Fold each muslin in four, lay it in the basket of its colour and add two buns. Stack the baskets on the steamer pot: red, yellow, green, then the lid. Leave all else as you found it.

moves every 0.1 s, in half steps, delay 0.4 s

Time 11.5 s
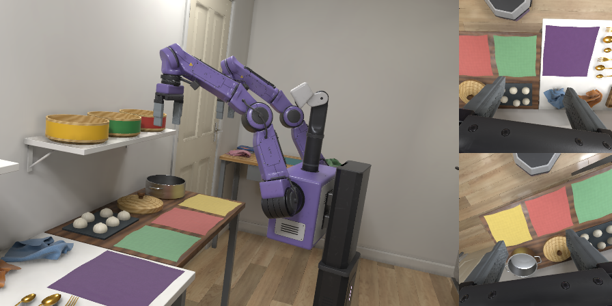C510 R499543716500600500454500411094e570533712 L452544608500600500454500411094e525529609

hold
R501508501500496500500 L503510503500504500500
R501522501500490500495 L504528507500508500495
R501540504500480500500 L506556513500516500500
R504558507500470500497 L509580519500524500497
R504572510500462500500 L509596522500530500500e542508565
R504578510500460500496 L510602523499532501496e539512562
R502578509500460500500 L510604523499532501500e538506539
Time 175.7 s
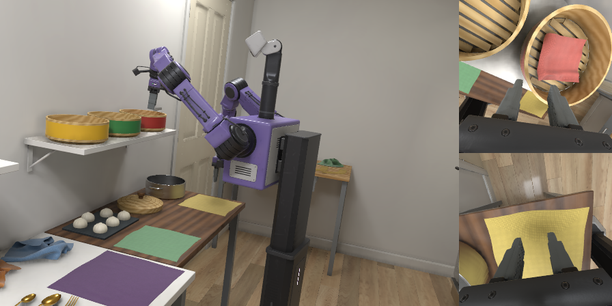C510 R501637799500600500595500470039e508512752 L421540714485596526497474596042e452505623

L578574446489516518503
L550602457489512515500
L526622469489510512500e481520488
L508632476491508508500
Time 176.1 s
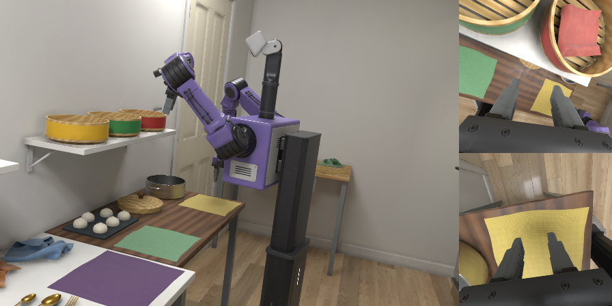C510 R501637799500600500595500470039e508512752 L440543703475594524511478597052e457500608

L501636480491508508505
L498636480491508508500
L500634482491508508503e469526531
L501634480491508508500e465530539
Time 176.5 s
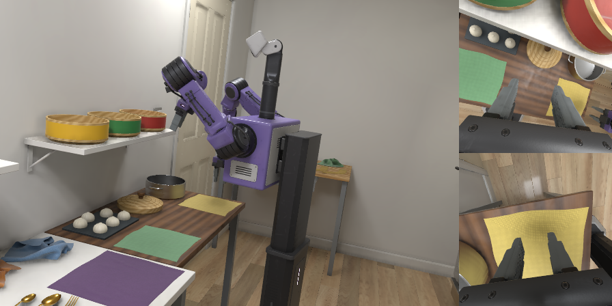C510 R502636799500600500595500470039e508512752 L449560696467592521519485597055e458501601

L500634482492506510500e465532548
L493634480492506510500e465536553
L484630479492508510504e465544553
L469622480494506511500e462552542
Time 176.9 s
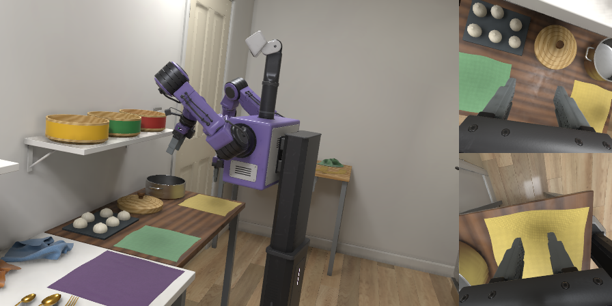C510 R501637799500600500595500470039e508512752 L448584692464592517525491597063e453505604

L450610480498504510500
L430596482500502508500
L416584481501500507503
L408576481502500509500
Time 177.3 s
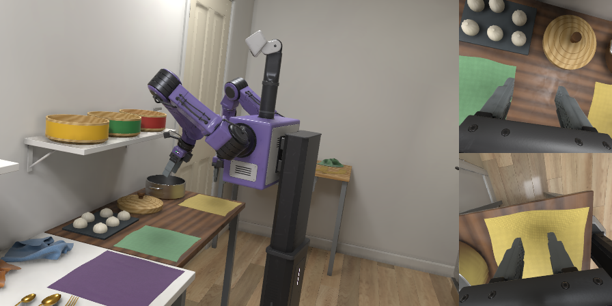C510 R501637799500600500595500470039e508512752 L447608689460590514529498596067e446512613

L405572481504500510500e476560479
L403570482504500510500e478560482
L405568484502500509500e481558482
L417556486501500507500
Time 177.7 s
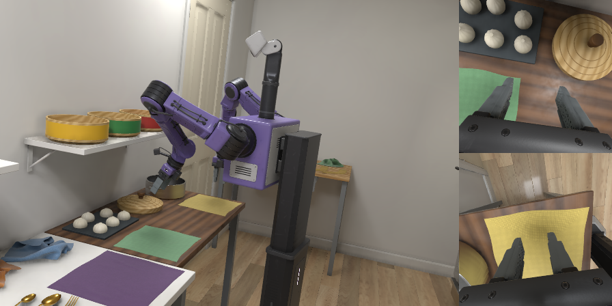C510 R501637799500600500595500470039e508512752 L435625686455588514530500595070e441522616

L435542488503500506503
L461522492
L480510496
hold
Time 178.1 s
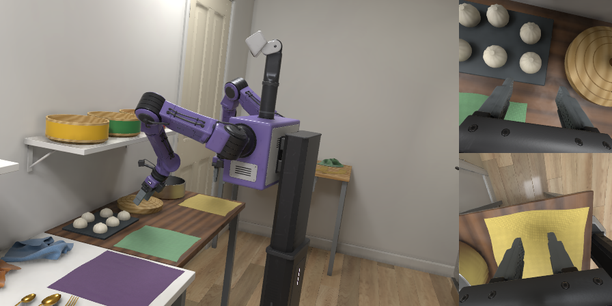C510 R501637799500600500595500470039e508512752 L419638683451586516531500595070e437532614

hold
hold
hold
hold
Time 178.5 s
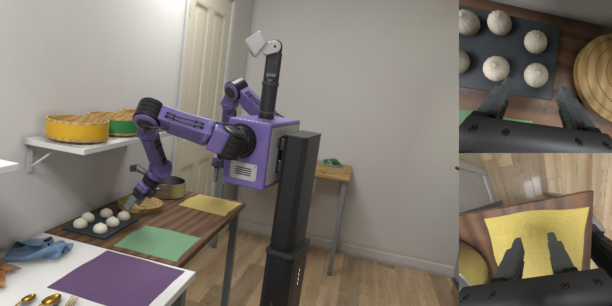C510 R501637799500600500595500470039e508512752 L412642681450585517531500595073e435536613

L494508503
L487520506500500500497
L477536510
L468548512
L464554514
L464554514
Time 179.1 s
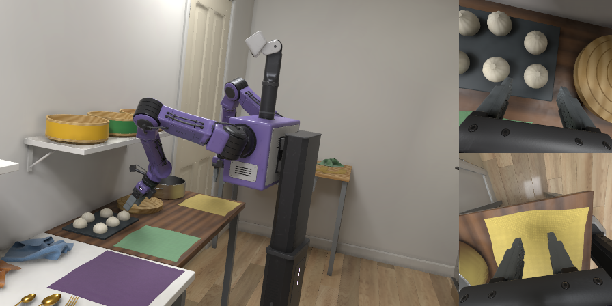C510 R501637799500600500595500470039e508512752 L412643682449585517530500595071e435537613

L470546511e495540518
L478534509
L487520504
hold
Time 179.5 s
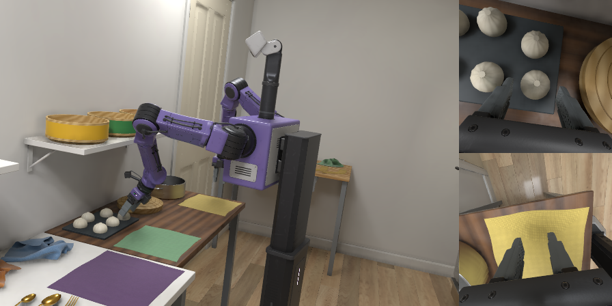C510 R501637799500600500595500470039e508512752 L406651684450585516530500595070e434542617

L497506500
hold
hold
L497506500500500500497
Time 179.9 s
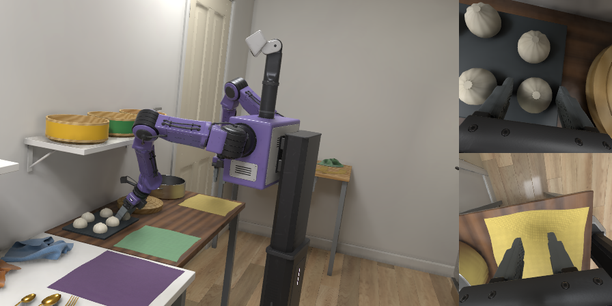C510 R501637799500600500595500470039e508512752 L403656685449585516530500595070e434547620

L497506500500500500496
hold
L497506500500500500497
hold
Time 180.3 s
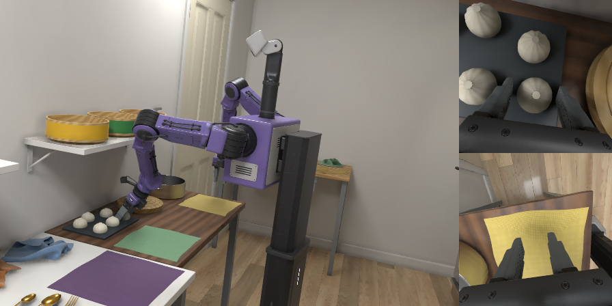C510 R502637799500600500595500470039e508512752 L403656685449585516530500595069e434547620

L497506500500500500497
hold
L497506500500500500497
hold
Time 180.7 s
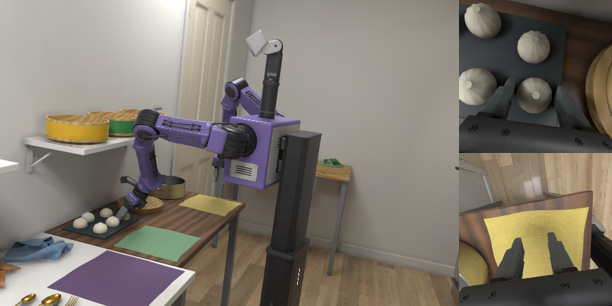C510 R502637799500600500595500470039e508512752 L403656685449584516531500595064e434547620

L499506499500500500497
hold
L497506497500500500497
hold
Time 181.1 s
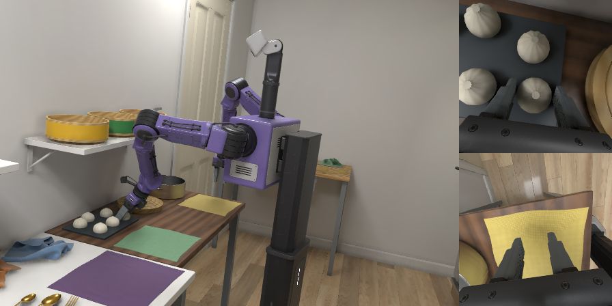C510 R502636799500600500595500470039e508512752 L403656685449584516531500595060e434547620

L499506499499498499497
hold
L497506500499500499497
L497506500500500500500
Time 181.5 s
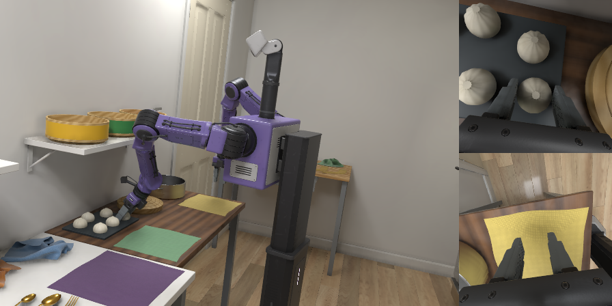C510 R502637799500600500595500470039e508512752 L403656685449584517531500595056e434547620

hold
hold
hold
L502494496500500500497
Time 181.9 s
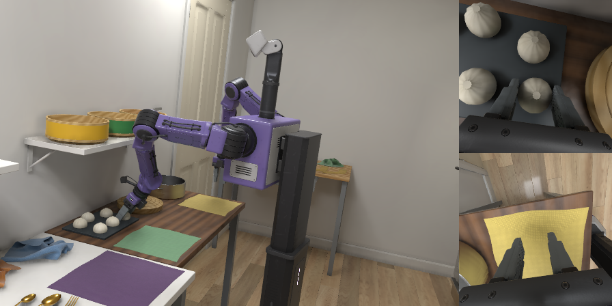C510 R502637799500600500595500470039e508512752 L403656685449585516530500595053e434547621

L506482495500500500496
L513460494500500500508
L522444494500500500508
L529436496
L536436498e508458479
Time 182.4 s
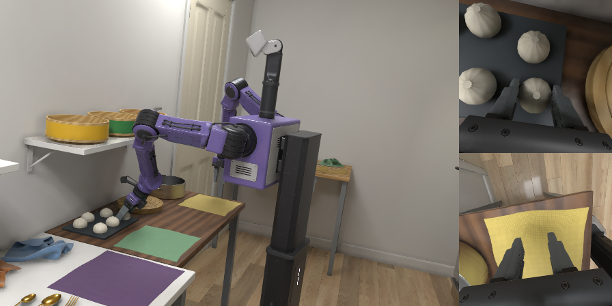C510 R501637799500600500595500470039e508512752 L403656685449585516530500595051e434547620

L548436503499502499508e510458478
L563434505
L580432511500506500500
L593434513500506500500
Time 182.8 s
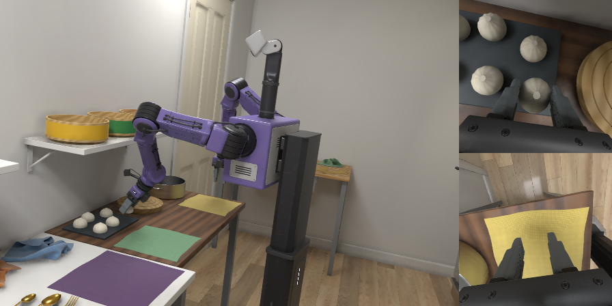C510 R501636799500600500595500470039e508512752 L407646684449584516530500595049e434541617

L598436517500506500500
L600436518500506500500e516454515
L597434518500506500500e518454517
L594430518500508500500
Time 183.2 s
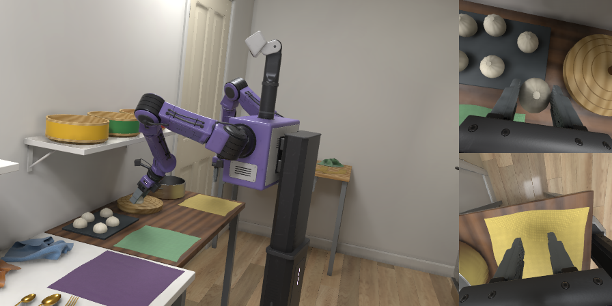C510 R501637799500600500595500470039e508512752 L418635685449584518532500595050e436533614

L581416519500508500508
L567400518500508500500e536434495
L544384519499508499500e540436472
L526374520499508499500e541442455
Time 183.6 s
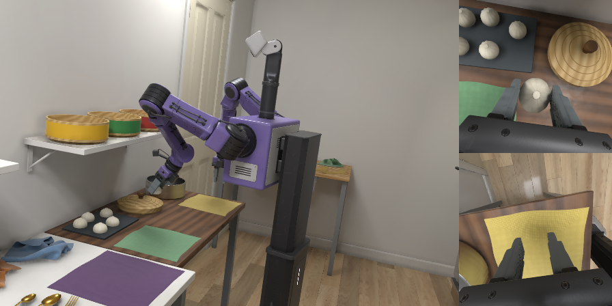C510 R501637799500600500595500470039e508512752 L435623688450584520536500593048e439525617

L512368519499508499500e541450447
L505364520500508500508e538458447
L502364520500510500500e535466449
L502364520500510500500e533470456
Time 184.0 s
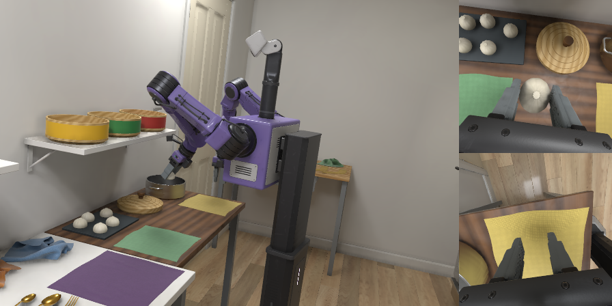C510 R501637799500600500595500470039e508512752 L446606692451584522540500591047e445514616

L502364520500508500500e533474465
L503364519500508500500e531476475
L503366519500508500500e528478483
L500368521500508500500e526478493
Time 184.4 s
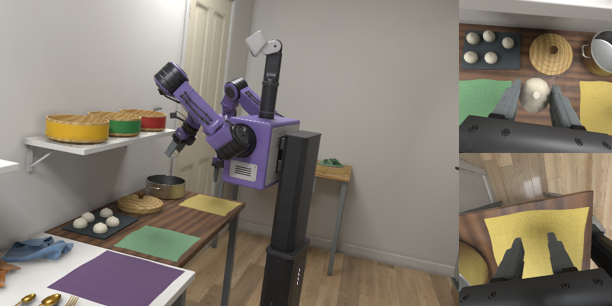C510 R501637799500600500595500470039e508512752 L447582695452585524545500589047e452506607

L487374530500508500500e518480508
L472386541500510500500e510484526
L449414557500508500500e496494544
L430448568500508500500e483504559
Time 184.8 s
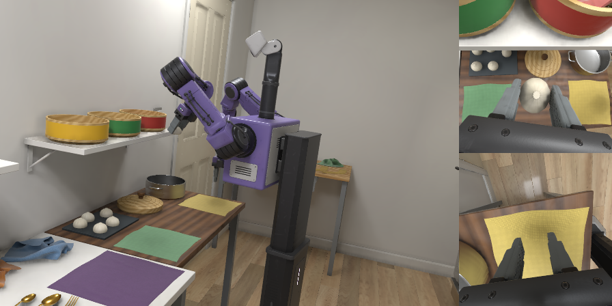C510 R501637799500600500595500470039e508512752 L447558698454585526550500587047e458501602

L415476576501506501500e475514568
L409492579501506501500e472522571
L408500577e472526574
L408502577501504501500
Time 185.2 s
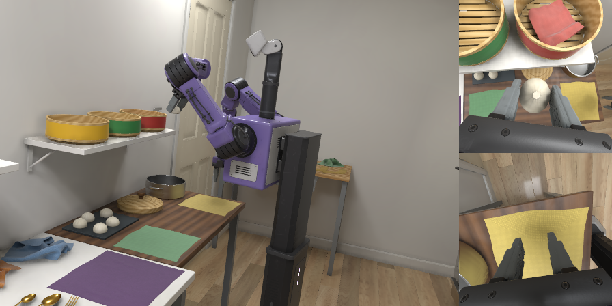C510 R502637799500600500595500470039e508512752 L442540706456585528554500584047e460498605

L408502577503504503500
L409502579501506501500
L409506579501506501500
L412510576501506501500
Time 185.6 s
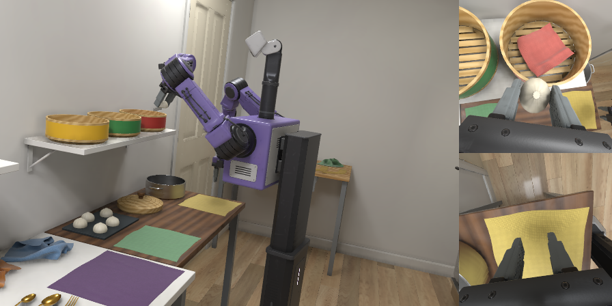C510 R501637799500600500595500470039e508512752 L426538719457585529557500582047e455501618

L423524564
L438536550503502503500e492548563
L456550534
L471558521
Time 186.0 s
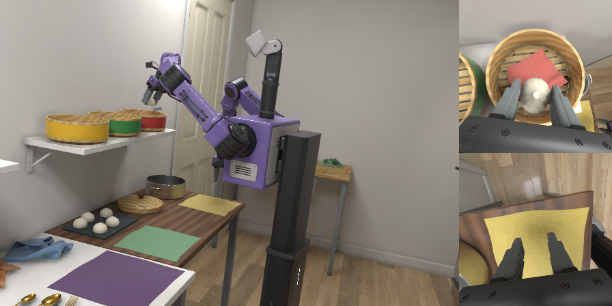C510 R501637799500600500595500470039e508512752 L411538733458586531560500580047e452507633

L482556513
L490544507
L496526504
hold
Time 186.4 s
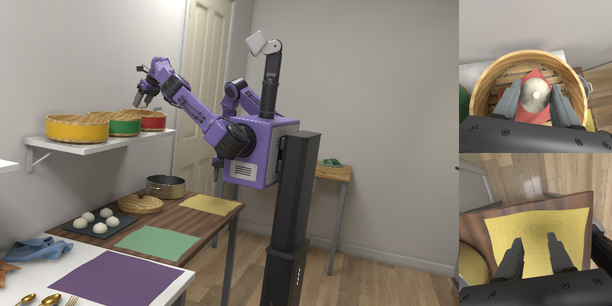C510 R501637799500600500595500470039e508512752 L400544741458585532561500579047e451515646

hold
hold
L499506499
L499514499
